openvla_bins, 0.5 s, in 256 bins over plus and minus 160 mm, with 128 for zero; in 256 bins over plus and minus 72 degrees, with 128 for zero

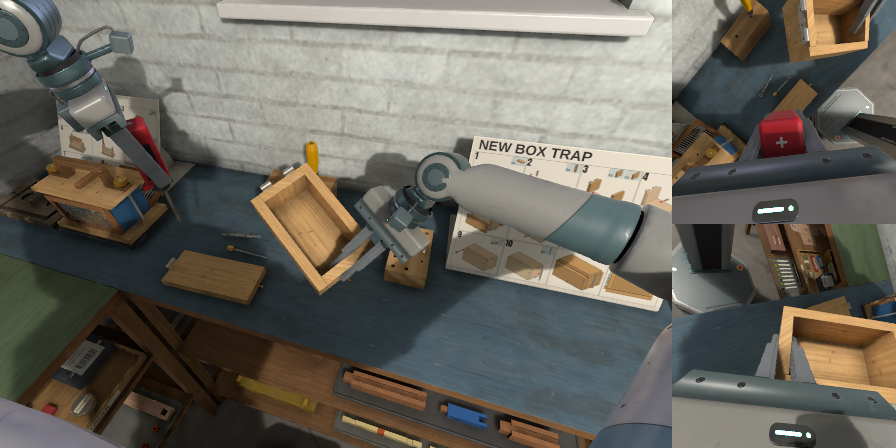R 12 85 642, -59 61 53, -62 -76 19, 19. L -318 -93 596, 24 60 76, 54 57 -62, 42. Base. Camera 636, -4 -71 -70

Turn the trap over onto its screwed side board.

148 91 168 182 114 94 0 128 128 128 128 128 128 65 128 128 128
